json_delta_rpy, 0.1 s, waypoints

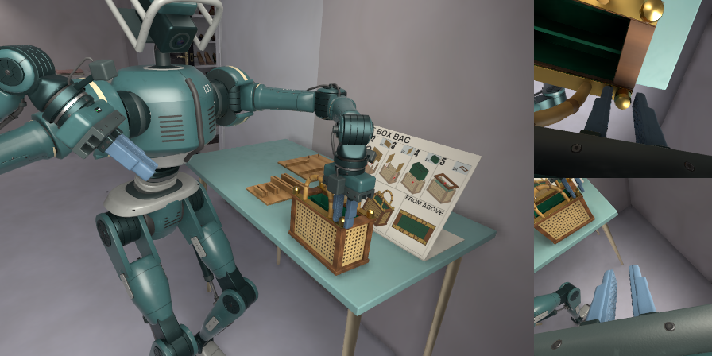R 353 -276 1118, 50 50 -71, 71 -70 1, 17. L 531 87 934, 0 0 -100, 95 -32 0, 25. Base. Camera 809 -547 1321, -57 72 -40, 78 63 2

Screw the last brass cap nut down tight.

{"right": {"position": {"x": 0.1, "y": 0.0, "z": -0.3}, "rotation": {"roll": -0.1, "pitch": 0.3, "yaw": 0.7}}, "left": {"position": {"x": -0.2, "y": 0.0, "z": 0.7}, "rotation": {"roll": -0.1, "pitch": 0.0, "yaw": 30.2}}, "base": {"forward": -0.3, "left": 0.1, "turn_left": 0.0}}
